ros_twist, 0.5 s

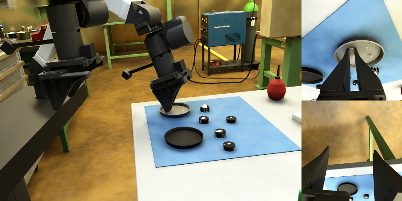R 272 -29 113, 6 0 -100, 6 100 0, 75. L 499 117 17, 32 -13 -94, 38 92 0, 9. Camera 522 -579 312, -9 93 -36, 99 7 -7

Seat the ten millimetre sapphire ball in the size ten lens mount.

right_twist: {linear: {x: 0.000, y: 0.000, z: 0.000}, angular: {x: 0.00, y: 0.00, z: 0.00}}
right_gripper: {position: 0.075}
left_twist: {linear: {x: 0.006, y: -0.007, z: 0.023}, angular: {x: -0.01, y: -0.01, z: -0.01}}
left_gripper: {position: 0.001}
